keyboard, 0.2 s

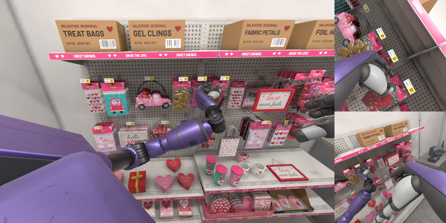R 355 157 280, -50 65 57, 76 1 65, 168, tips 26 -19 216, 37 182 218, 7 183 219, -22 184 213, -49 181 180. L 322 244 898, 63 -25 74, 77 5 -64, 16, tips 26 -52 218, 35 -110 219, 4 -77 130, -17 -71 116, -37 -68 104. Camera 1817, 0 44 90, 100 1 0

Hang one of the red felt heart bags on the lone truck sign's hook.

L> w2
